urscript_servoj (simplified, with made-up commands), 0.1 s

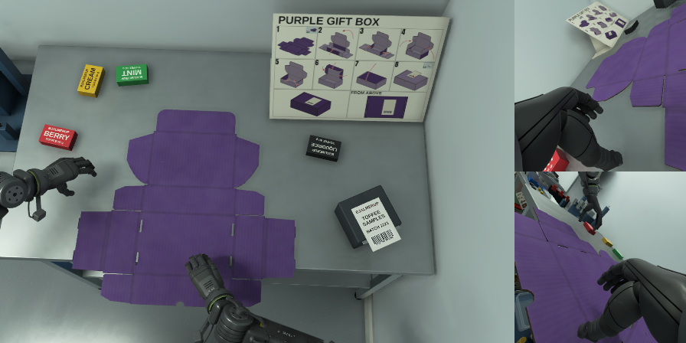R joints 62 45 -78 136 31 -56 48, 411 3 891, 22 25 -94, 61 71 33, 60, tips 13 3 105, 18 76 105, 3 75 106, -10 77 102, -24 78 91. L joints 103 77 -113 95 115 -34 -25, 547 361 902, 13 -17 -98, -85 49 -19, 59, tips 13 -3 104, 18 -75 105, 3 -75 105, -10 -76 102, -23 -77 91. Torso joints 640. Base. Camera 262 -182 2160, 33 10 -94, 29 -96 1
right: servoj([1.0752, 0.7866, -1.3575, 2.3816, 0.5365, -0.9728, 0.8425])
right: rq_move(65)
right: set_thumb([0.013, 0.003, 0.105])
right: set_index([0.018, 0.076, 0.105])
right: set_middle([0.003, 0.075, 0.106])
right: set_ring([-0.010, 0.077, 0.102])
right: set_little([-0.024, 0.078, 0.091])
left: servoj([1.7902, 1.3481, -1.9691, 1.6594, 2.0102, -0.6018, -0.4426])
left: rq_move(67)
left: set_thumb([0.013, -0.003, 0.104])
left: set_index([0.018, -0.075, 0.105])
left: set_middle([0.003, -0.075, 0.105])
left: set_ring([-0.010, -0.076, 0.102])
left: set_little([-0.023, -0.077, 0.091])
set_torso([0.640])
set_base([0.000, 0.000, 0.0000])

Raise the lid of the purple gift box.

right: servoj([1.0622, 0.7859, -1.3628, 2.3819, 0.5252, -0.9539, 0.8384])
right: rq_move(66)
right: set_thumb([0.013, 0.004, 0.105])
right: set_middle([0.003, 0.075, 0.105])
right: set_ring([-0.010, 0.076, 0.102])
right: set_little([-0.024, 0.078, 0.090])
left: servoj([1.6306, 1.2807, -1.8289, 1.4342, 2.4119, -0.7191, -0.9933])
left: rq_move(66)
left: set_index([0.018, -0.076, 0.105])
set_base([0.000, 0.000, 0.0003])
